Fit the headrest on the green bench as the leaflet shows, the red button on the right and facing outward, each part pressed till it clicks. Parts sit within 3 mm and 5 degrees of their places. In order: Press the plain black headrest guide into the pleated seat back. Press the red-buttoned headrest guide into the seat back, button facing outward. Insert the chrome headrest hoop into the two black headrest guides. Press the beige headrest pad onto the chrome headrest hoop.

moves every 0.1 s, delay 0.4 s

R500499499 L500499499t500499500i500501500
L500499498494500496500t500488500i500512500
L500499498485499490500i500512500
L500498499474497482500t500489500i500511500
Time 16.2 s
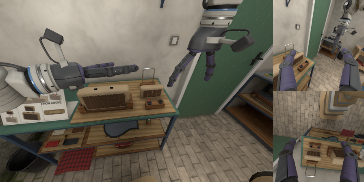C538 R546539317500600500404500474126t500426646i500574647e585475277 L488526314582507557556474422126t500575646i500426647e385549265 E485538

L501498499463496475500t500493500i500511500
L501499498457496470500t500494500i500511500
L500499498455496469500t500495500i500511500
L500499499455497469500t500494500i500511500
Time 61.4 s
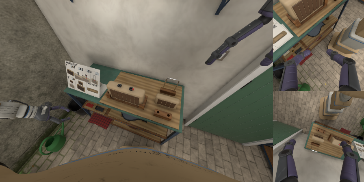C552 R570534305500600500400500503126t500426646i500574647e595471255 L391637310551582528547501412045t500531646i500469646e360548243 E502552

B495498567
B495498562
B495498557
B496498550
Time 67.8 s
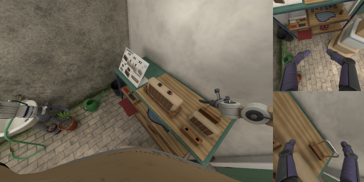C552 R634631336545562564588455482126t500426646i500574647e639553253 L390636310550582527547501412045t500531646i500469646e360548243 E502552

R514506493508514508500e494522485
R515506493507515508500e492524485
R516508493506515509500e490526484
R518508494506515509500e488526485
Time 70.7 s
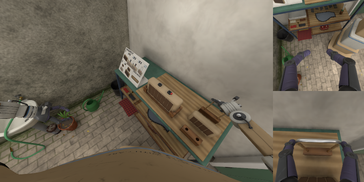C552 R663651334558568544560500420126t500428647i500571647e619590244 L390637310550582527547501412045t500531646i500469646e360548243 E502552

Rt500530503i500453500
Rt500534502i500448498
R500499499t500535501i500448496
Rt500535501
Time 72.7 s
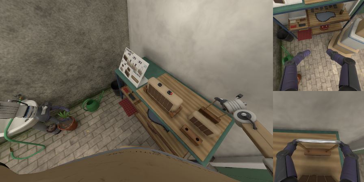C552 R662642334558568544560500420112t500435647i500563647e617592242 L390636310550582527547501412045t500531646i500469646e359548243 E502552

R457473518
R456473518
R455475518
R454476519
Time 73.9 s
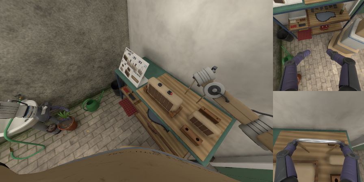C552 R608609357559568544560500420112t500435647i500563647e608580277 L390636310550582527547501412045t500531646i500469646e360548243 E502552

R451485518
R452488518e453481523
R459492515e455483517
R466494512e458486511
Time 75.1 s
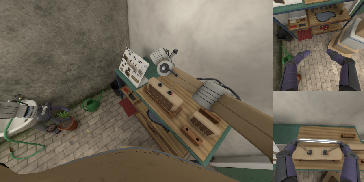C552 R562599376559568544560500420112t500435647i500563647e569566297 L391636310550582527547500412045t500531646i500469646e360548243 E502552

R503503499501497499500
R502505498
R501506498
R501507498
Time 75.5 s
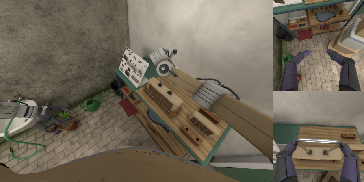C552 R562599376558568545561500421112t500435647i500563647e569567297 L391637310551582527547500412045t500531646i500469646e360548243 E502552

R501506498
R501506498
R501505498
hold
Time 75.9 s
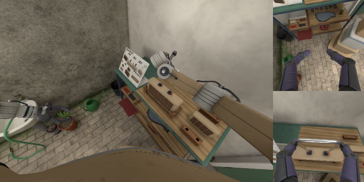C552 R562603376558567547563500422112t500435647i500563647e570569296 L391637310550582527547500412045t500531646i500469646e360548243 E502552

hold
hold
hold
hold
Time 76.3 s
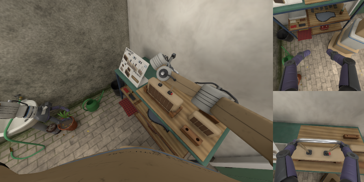C552 R562605376558567547563500422112t500435647i500563647e569570296 L391637310551582527547500412045t500531646i500469646e360548243 E502552

R502498497
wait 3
R501508498
R501518498e487507496
R501525498
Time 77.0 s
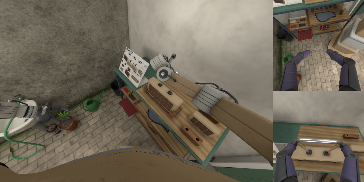C552 R562605376558567547563500422112t500435647i500563647e570570296 L391637310551582527547500412045t500531646i500469646e360548243 E502552

R501527498
R501527497
R501524497e483506493
R501518498
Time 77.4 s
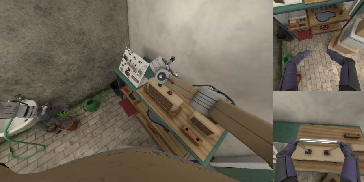C552 R562612376558567546563500422112t500435647i500563647e566573294 L391636310550582527547500412045t500531646i500469646e360548243 E502552

R501513497
R501508497
R501507498
hold
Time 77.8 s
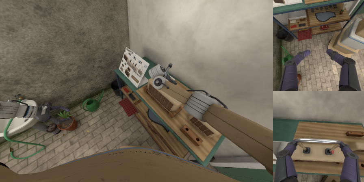C552 R562624376558567546563500422112t500435647i500563647e561576291 L391636310550582527547500412045t500531646i500469646e360548243 E502552

hold
hold
R502498497
R502495497
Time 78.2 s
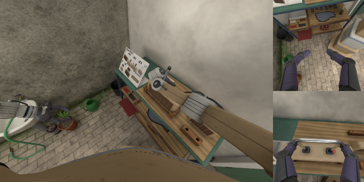C552 R562626376558567547563501422112t500435647i500563647e559576291 L391636310550582528547501412045t500531646i500469646e360548243 E502552

R502495497
Rt500533501i500449497
hold
Rt500533502i500450498
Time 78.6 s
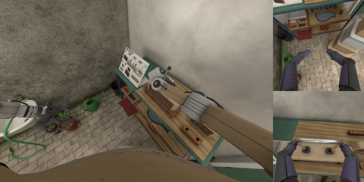C552 R562626376558567546563500422112t500435647i500563647e560576291 L391637310550582527547500412045t500531646i500469646e360548243 E502552

R501496498t500525503i500463501
Rt500509502i500488502
Rt500499500i500501500
Rt500497500i500503500
Rt500496500i500505501
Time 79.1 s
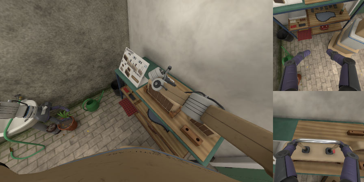C552 R562626375558567546563500422112t500434647i500562647e560576290 L391636310551582527547500412045t500531646i500469646e360547242 E502552

Rt500493500i500509500
hold
hold
R501498497t500500499
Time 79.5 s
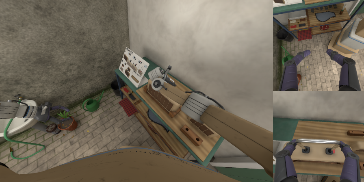C552 R562625376558567547563500422119t500431646i500566647e560576291 L391636310551582527547500412045t500531646i500469646e360548243 E502552

R497493494t500501500
R492487491
R488483489
R488482487
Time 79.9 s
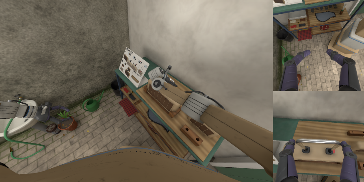C552 R562625376558567547563500422126t500424646i500574647e560576291 L391637310550582527547500412045t500531646i500469646e360548243 E502552

R490484489
R493489492
R497494495
hold
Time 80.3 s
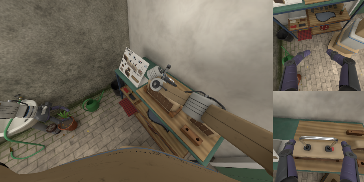C552 R558620373557567547563501422126t500425646i500574647e562576292 L391636310551582527547500412045t500531646i500469646e360548243 E502552

hold
hold
R497501491500497500500t500506500i500494500
R494505481500493500500t500512500i500488500
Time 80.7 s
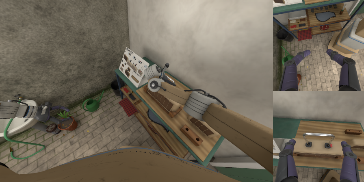C552 R555617370558567547563500422126t500425646i500574647e562575292 L391636310551582527547500412045t500531646i500469646e360548243 E502552

R496510469500489500500
R501515460499485500500t500509499i500491499
R513519456498483501500t500507499i500490499
R524520456498482500500t500506500i500490500e562506483
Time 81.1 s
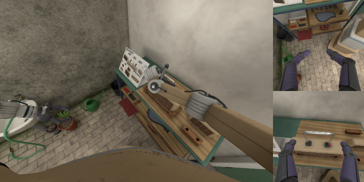C552 R553618367555567550567500425120t500431647i500568648e566576292 L391637310551582527547500412045t500531646i500469646e360548243 E502552

R533520457498482500500t500506500i500489500e564503477
R537519460498483500500t500506500i500495500
R540518463497483501500t500507500i500496500
R541518465498483501500t500508500i500496500
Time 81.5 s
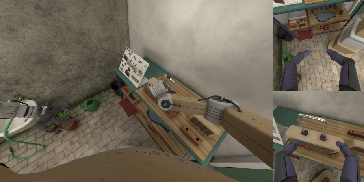C552 R557626350542568561583500444096t500442646i500555647e589579288 L391636310551582527547500412045t500531646i500469646e360548243 E502552

R535514472499486500500t500499501i500493500e539520430
R531510478500488500500t500509501i500477498e528519424
R530508483501490500500t500501500i500499500
R536511481500487500500t500503499
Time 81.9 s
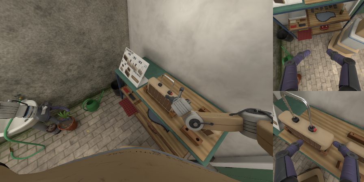C552 R572634335524570567594499467082t500450646i500549647e613581270 L391636310551582527547500412045t500531646i500469646e360548243 E502552

R543515477499484500500
R546517474499482501500
R546516476498481501500
R543515479498481501500
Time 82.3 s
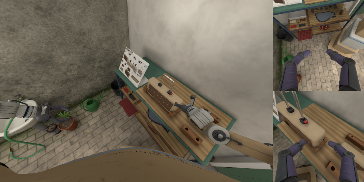C552 R586639328513570570599498483070t500454646i500541647e626584242 L391636310551582527547500412045t500531646i500469646e360548244 E502552

R543514482498481501500
R541513485499482500500
R539513488499482500500
R536512490499482500500
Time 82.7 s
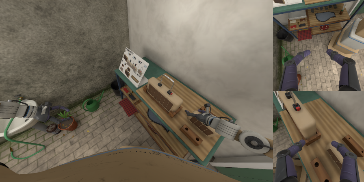C552 R603646318494572569599498511075t500454646i500545647e639563233 L390636310550582527547500412045t500531646i500469646e359548244 E502552

R533511492498482501500
R531510494498482501500
R527509496499484500500
R521507497499487500500
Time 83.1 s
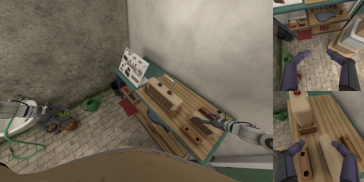C552 R620652313476573564593499537075t500454646i500546647e641557233 L390636310550582527547501412045t500531646i500469646e359548244 E502552

R515504498499491500500
R508501498499495500500
hold
hold
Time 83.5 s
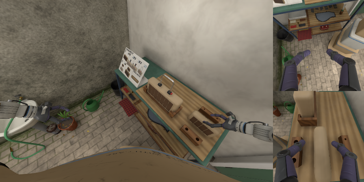C552 R631656311461574555582500558075t500454646i500546647e639562238 L390636310550582527547501412045t500531646i500469646e359548244 E502552

hold
hold
R500499500
R499499501
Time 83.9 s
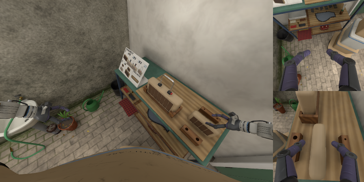C552 R633657311459574552579501562075t500454646i500546647e639563240 L390636310550582527547501412045t500531646i500469646e359548244 E502552

hold
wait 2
R500506499
R500513498
R499520499501500500500
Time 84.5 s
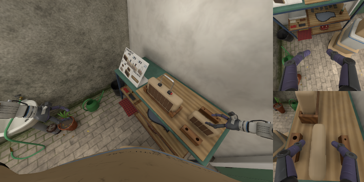C552 R633657311459575552579501561075t500454646i500546647e638563240 L390636310550582527547501412045t500531646i500469646e359548244 E502552

R500523499
R500523499
R500522498500501499500
R501517499
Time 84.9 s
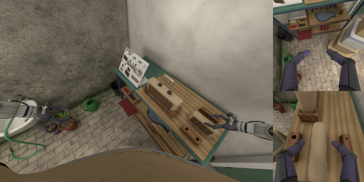C552 R633663311458574553579501562075t500454646i500546647e636568242 L390636310550582527547501412045t500531646i500469646e359548244 E502552

R501512499
hold
R500501499
hold
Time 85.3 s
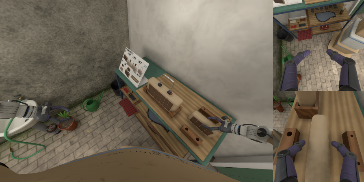C552 R633672311459574553579500561075t500454646i500546647e630576248 L390636310550582527547501412045t500531646i500469646e359548243 E502552

hold
Rt500506500i500494500
Rt500512500i500488500
Rt500512500i500488500
Rt500507500i500493500
Rt500507499i500488498
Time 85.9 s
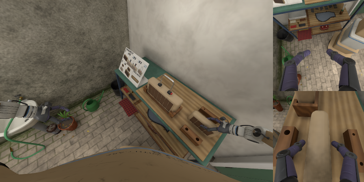C552 R633674311459574553579500561075t500454646i500545647e628578249 L390636310550582527547501412045t500531646i500469646e359548243 E502552

Rt500518495i500472492
Rt500529490i500458483
Rt500530490i500457482
Rt500532489i500455481
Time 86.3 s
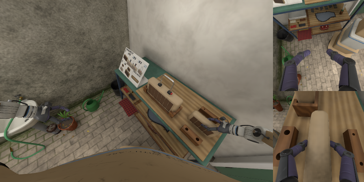C552 R633674311459574553579500561052t500466646i500534647e628578249 L390636310550582527547501412045t500531646i500469646e359548243 E502552

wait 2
R500487500t500531489
R499474501
R496460505e524466480
R492450509e523460483
R491445511e519460488
R490444512e515462491
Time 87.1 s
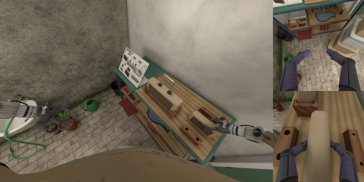C552 R633671311460574553580500561050t500467645i500534646e632574245 L390636310550582527547501412045t500531646i500469646e359548243 E502552

R489445513e512464495
R488445514
R486447516
R484448517
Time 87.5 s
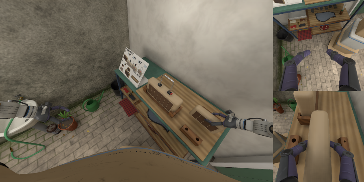C552 R630651316460575553580499561050t500467645i500534646e641557239 L390637310550582527547501412045t500531646i500469646e359549244 E502552

R482449519
R480450521
R477453523
R475456524
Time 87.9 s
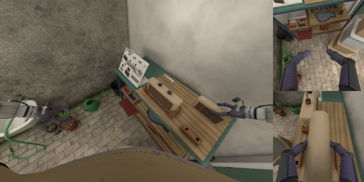C552 R625629323460575553580499561050t500467645i500534646e643544238 L390636310550582527547501412045t500531646i500469646e359548243 E502552

R473458526
R470462527
R466466530
R464471531
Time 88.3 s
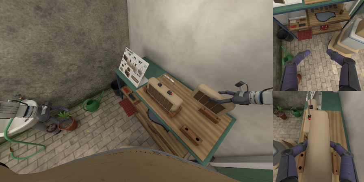C552 R616609332460575553580500561050t500467645i500534646e643544242 L390636310550582527547501412045t500531646i500469646e359548243 E502552

R462476533
R461481533
R458486533
R457491532
